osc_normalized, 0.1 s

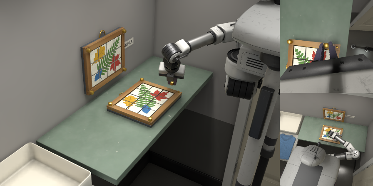R 590 -121 76, 19 -45 -87, -93 -38 -1, 17. Base. Camera -57 1033 827, 50 -69 -53, -81 -59 2

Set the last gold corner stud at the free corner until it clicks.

[-0.045, -0.004, -0.002, -0.003, 0.004, -0.066, 0.84, 0.000, 0.000, 0.000]
